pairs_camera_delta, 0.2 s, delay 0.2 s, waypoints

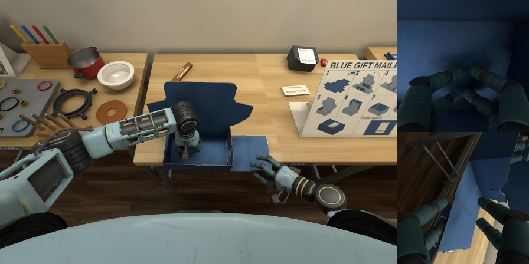R 219 129 618, -60 -24 76, -39 -75 -54, 43, tips 19 -30 131, 19 29 131, -19 30 131, -19 -30 132. L -41 65 674, -1 50 87, -100 -4 0, 7, tips 19 17 128, 19 -6 126, -19 -7 126, -19 7 126. Base. Head 0 60. Camera 632, 0 -49 -87

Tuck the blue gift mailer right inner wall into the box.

R: position x=-19 y=-34 z=-49 rotation rx=-3.0 ry=-2.1 rz=-12.2 grip=-1 thumb thumb_x=+0 thumb_y=+1 thumb_z=+0 index index_x=+0 index_y=+0 index_z=+0 middle middle_x=+0 middle_y=+0 middle_z=+0 ring ring_x=+0 ring_y=+0 ring_z=+0 | L: position x=+2 y=+6 z=+9 rotation rx=+0.4 ry=+0.5 rz=-0.4 grip=+21 thumb thumb_x=+0 thumb_y=+6 thumb_z=+5 index index_x=+0 index_y=-15 index_z=+5 middle middle_x=+0 middle_y=-16 middle_z=+4 ring ring_x=+0 ring_y=+14 ring_z=+5 | base forward=+1 left=+0 turn_left=+0.0 | head pan=-0.3 tilt=+0.0
